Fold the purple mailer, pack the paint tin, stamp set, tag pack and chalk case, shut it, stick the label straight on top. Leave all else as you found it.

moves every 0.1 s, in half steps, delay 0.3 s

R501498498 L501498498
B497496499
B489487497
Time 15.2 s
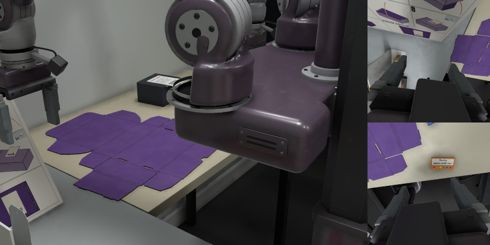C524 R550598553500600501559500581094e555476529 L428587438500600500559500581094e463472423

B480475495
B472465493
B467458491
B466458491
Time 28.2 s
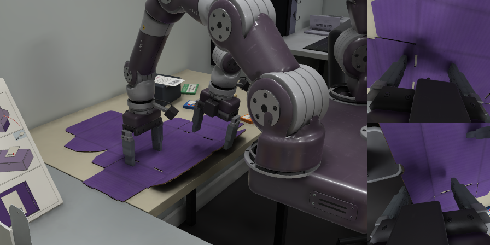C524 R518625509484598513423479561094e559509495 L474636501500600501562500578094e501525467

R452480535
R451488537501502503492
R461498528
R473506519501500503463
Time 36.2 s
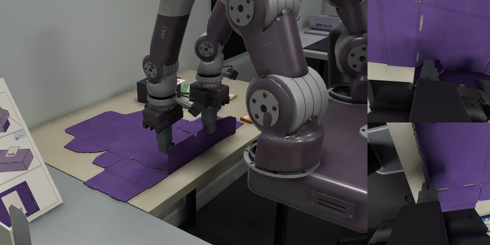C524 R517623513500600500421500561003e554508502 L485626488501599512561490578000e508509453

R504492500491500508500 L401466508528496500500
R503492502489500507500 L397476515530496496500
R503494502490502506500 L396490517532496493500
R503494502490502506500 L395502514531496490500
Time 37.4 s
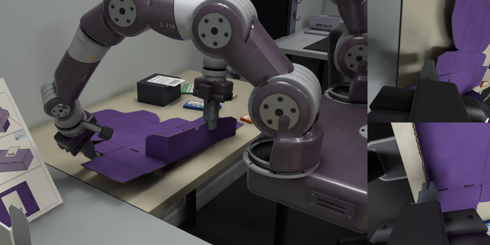C524 R517621514492599490421500561003e558506505 L442629490511584552554451568000e481529440

hold
hold
hold
L502500501
hold
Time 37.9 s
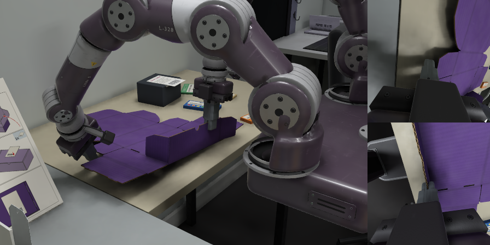C524 R517621514492599490421500561003e558506505 L443631490511584553553450568000e480532440

hold
hold
L510498510
L516498521
R499502497501500498500 L513496517
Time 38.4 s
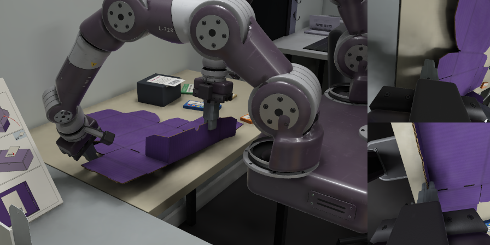C524 R517621514492599490421500561003e558506505 L443631490511584553553450568000e480532441

R498504495505500496500 L509496508
R495504493507498495500 L509496505
R495502493507498495500 L508498507
R495502493507498495500 L511498509
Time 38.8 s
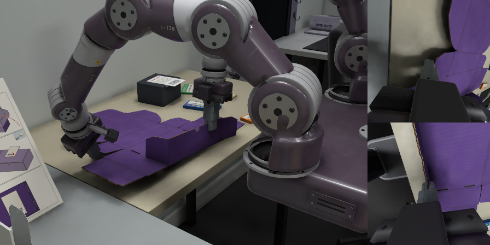C524 R517622514494600492421501562003e557506505 L445631493511584553553450568000e481531442

R496504495508498498500e494506494 L514498512e499494511
R498502496504498500500 L519488523
L525478533498502499500
L525476537491504500500
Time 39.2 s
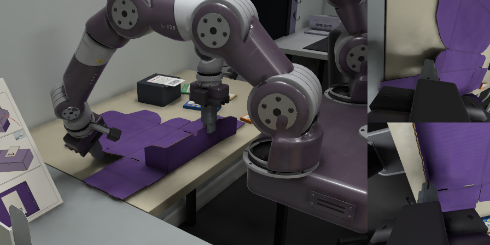C524 R517623513500600499422501562003e554507502 L446631495511584553553450568000e481531443

L521480540485506498500
L523486541482504504500
L527494538481502510500
L529504535479500516500
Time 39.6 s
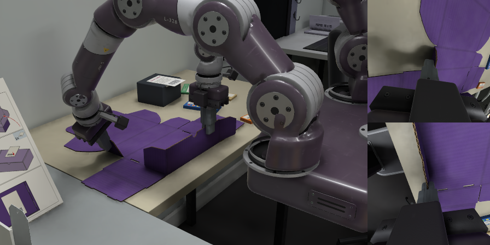C524 R516623512499600500422500562003e554508501 L450627502512586549555453569000e484527447

L528512532478500518500
L524520527481500517500
L519528523482500515500
L513530517486500513500
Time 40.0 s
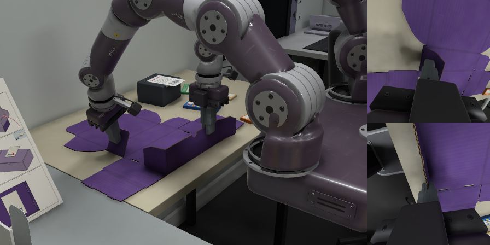C524 R516623512499600500422500562003e554508501 L456627509506594535559469575000e490525456

L508526509491500508500
L505514503495500504500
L501500498
L494476487
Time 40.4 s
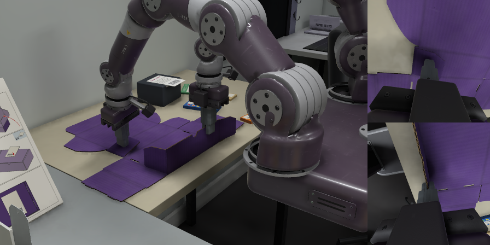C524 R516623512499600500422500562003e554508501 L459633514496597523561484578000e495528464

R501498498501498498537 L483452474
R501498498 L473450462
R501492498500502500500 L470458451499504502500
R503458502500508500500 L488446445493520508500
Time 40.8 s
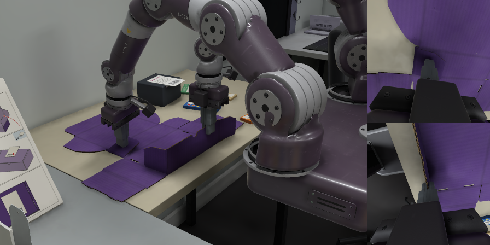C524 R516623512499600500421500562005e554508501 L458631513495598522561486578000e495527464

R509426505499516502493 L512432442488538514510
R522440510497536501500 L536442454486550513509
R531474515495556502493 L551466467486556508510
R533496519495566502500 L561488477488560505500
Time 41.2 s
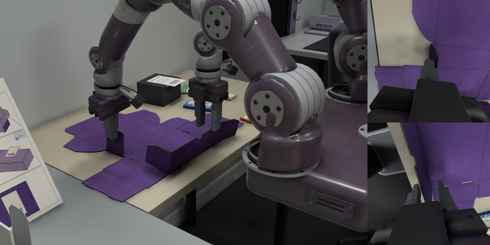C524 R516617513500600500424500565040e556506501 L454620502493598520569490571000e495519457

R532500521495568502493 L569496484490560501511
R533500519495568502500 L574498482488562500500
R534498517496566502494 L575498481488564500510
R534498517496566502500 L574498482490564501500
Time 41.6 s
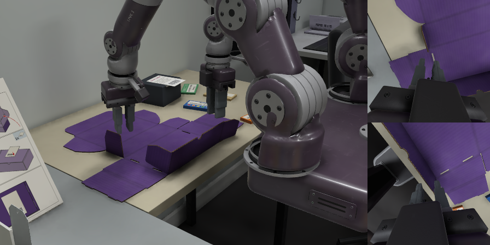C524 R522612516497600497456502590019e563500502 L465614496494599515593500537028e503509452

R534498517495566502495 L574500482490564501511
R533498519495566502500 L574500482488564500500
R533500519495566502494 L573498484489562499510
R532500521496566502500 L573498484491562500500
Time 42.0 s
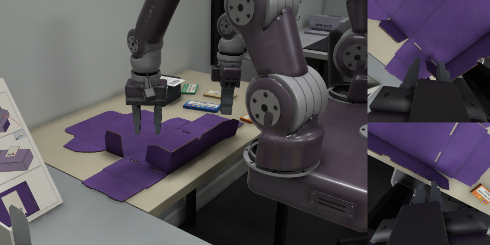C524 R529612520493600495505505600006e569499504 L481614492498600509600503491049e510505451

R530500517497560501500 L567500483491558500500
R520498509498538499500 L542500487493536501500
R508498502500512500500 L515498495498512499500
hold
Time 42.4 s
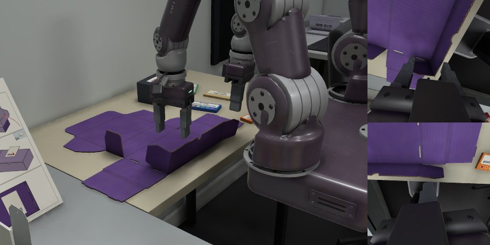C524 R536612525488599495552510585000e574497506 L496614489500600502585501447060e518502451

hold
hold
R501498498
R504512498 L503510499
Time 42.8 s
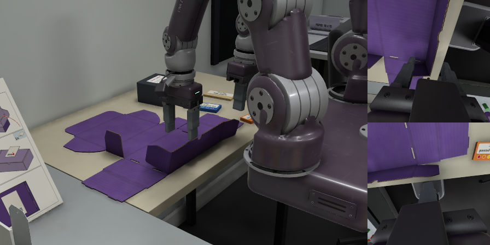C524 R538612526488599496561511578000e575497506 L499614488500600500579500438060e520501451

R508536493 L505530498
R510554490 L508544498500500500506
R512558491 L509546496
R511542493 L503534499500500500463
R507518495 L494516503
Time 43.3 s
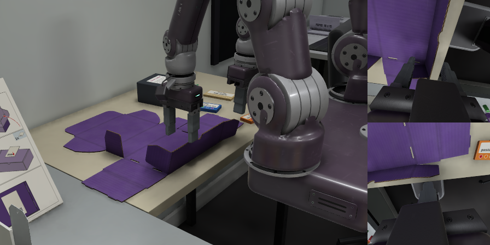C524 R539616525488599496561510579000e573498508 L500617488500600500579500438060e520502453

L493502505502500501460
L496498502502500501475
hold
hold
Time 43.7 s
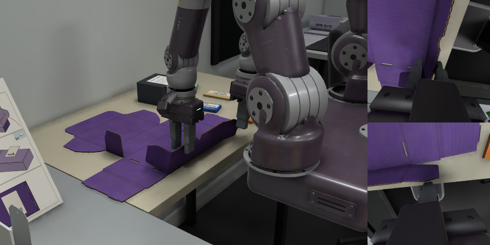C524 R540626524488599496561510579000e569504510 L500624488500600500579499438025e517507457

R487498511
R467498530
R456500542
R455500543
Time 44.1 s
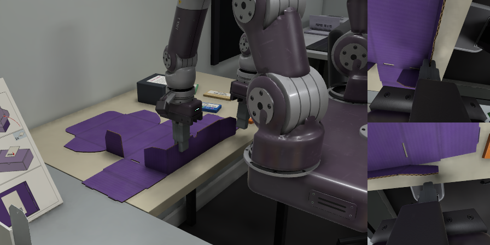C524 R540625524488599496561510579000e569504510 L499624488500600500579500438002e517507457

R453498533
R449498521
R442498504
R442498485
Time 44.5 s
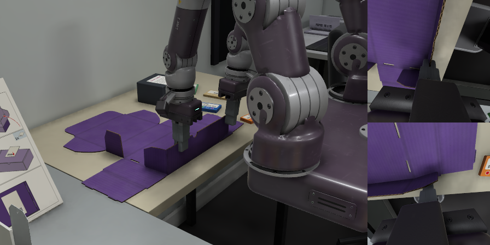C524 R532626532488599496561511579000e564507515 L499624489500600500579500439002e517507457

R448498470
R456498459
R470498451
R485496445
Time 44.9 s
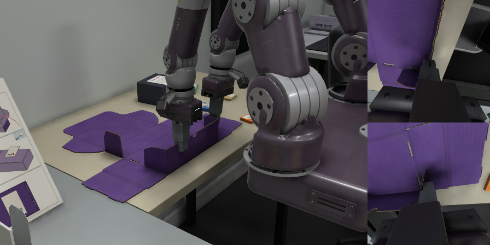C524 R520626533489599496561510579000e558510515 L499624489500600501579501439002e517507457

R498496446
R510498455
R511498472
R507500488
